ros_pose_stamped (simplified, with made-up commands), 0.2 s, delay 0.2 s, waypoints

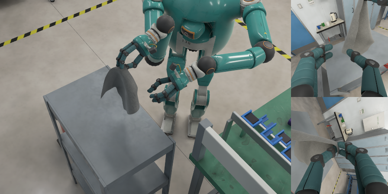R 619 -275 1217, 71 -60 -36, 5 -47 88, 0, tips 0 -10 148, 12 3 145, -12 5 146. L 663 -145 1128, 46 -81 -35, -88 -38 -28, 35, tips 0 27 145, 12 -25 147, -12 -25 146. Camera 1505 -39 2152, -62 -10 -78, -17 99 1
right_pose: {position: {x: 0.6188, y: -0.2747, z: 1.2172}, orientation: {x: 0.796, y: 0.218, z: 0.318, w: 0.466}}
right_gripper: {position: 0.0000}
right_thumb: {thumb_x: 0.0000, thumb_y: -0.0097, thumb_z: 0.1484}
right_index: {index_x: 0.0115, index_y: 0.0029, index_z: 0.1453}
right_middle: {middle_x: -0.0115, middle_y: 0.0052, middle_z: 0.1463}
left_pose: {position: {x: 0.6634, y: -0.1446, z: 1.1277}, orientation: {x: 0.640, y: -0.516, z: 0.530, w: 0.207}}
left_gripper: {position: 0.0346}
left_thumb: {thumb_x: 0.0000, thumb_y: 0.0267, thumb_z: 0.1454}
left_index: {index_x: 0.0115, index_y: -0.0249, index_z: 0.1466}
left_middle: {middle_x: -0.0115, middle_y: -0.0251, middle_z: 0.1465}

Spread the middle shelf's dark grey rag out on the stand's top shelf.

right_pose: {position: {x: 0.6185, y: -0.2756, z: 1.2164}, orientation: {x: 0.797, y: 0.214, z: 0.320, w: 0.465}}
right_thumb: {thumb_x: 0.0000, thumb_y: 0.0111, thumb_z: 0.1383}
right_index: {index_x: 0.0115, index_y: -0.0053, index_z: 0.1414}
right_middle: {middle_x: -0.0115, middle_y: -0.0055, middle_z: 0.1419}
left_pose: {position: {x: 0.6456, y: -0.1264, z: 1.0910}, orientation: {x: 0.643, y: -0.482, z: 0.548, w: 0.233}}
left_thumb: {thumb_x: 0.0000, thumb_y: 0.0271, thumb_z: 0.1455}
left_index: {index_x: 0.0115, index_y: -0.0239, index_z: 0.1465}
left_middle: {middle_x: -0.0115, middle_y: -0.0250, middle_z: 0.1465}
